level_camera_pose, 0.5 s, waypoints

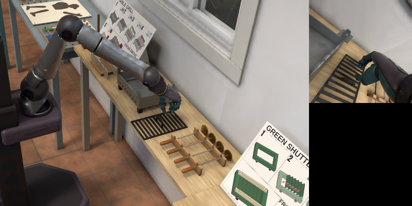R 148 1095 1438, 0 100 0, 88 0 48, 19, tips 15 30 124, 23 64 125, 7 64 125, -10 40 66, -21 39 60. Base. Camera 1171, 5 59 80, 100 -8 0
R537774610500600500588500548019t500500500i500500500m500500500r500500500l500500500 B500500500

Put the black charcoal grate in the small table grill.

R529773606500600500588500547019l500499500
